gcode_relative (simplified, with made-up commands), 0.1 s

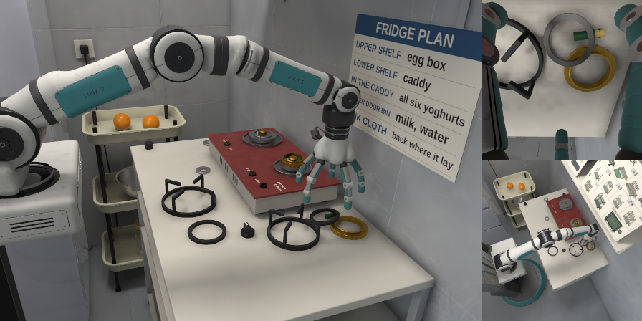R 778 -30 118, 0 0 -100, 60 -80 0, 157, tips 0 -87 146, 82 -26 147, 51 69 147, -51 70 146, -81 -26 147. Base. Camera 239 -820 626, 31 85 -42, 94 -33 2

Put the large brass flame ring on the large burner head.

G91 G1 X3.2 Y-15.1 Z-2.4 A0.1 B0.0 C1.7 S143.3
M100 (thumb) 0.0 1.0 -0.8
M100 (index) -3.8 1.3 -0.3
M100 (middle) -2.6 -3.4 -0.3
M100 (ring) 2.1 -2.8 -0.4
M100 (little) 3.4 1.1 -0.5
